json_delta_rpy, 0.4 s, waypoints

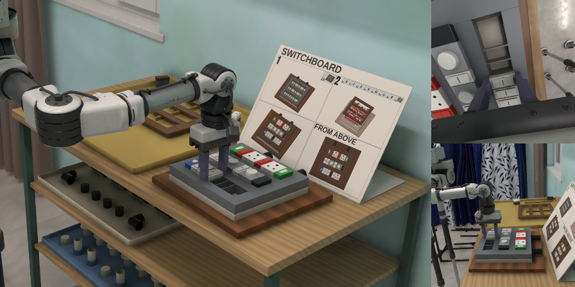R 537 -438 76, 0 0 -100, -99 11 0, 43. Base. Camera -545 -1455 818, 67 62 -41, 70 -71 5

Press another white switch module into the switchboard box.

{"arm": {"position": {"x": 0.1, "y": -0.1, "z": -1.1}, "rotation": {"roll": 0.5, "pitch": 0.0, "yaw": 0.5}, "grip": 0.52}, "base": {"forward": -0.7, "left": -0.5, "turn_left": 0.0}}
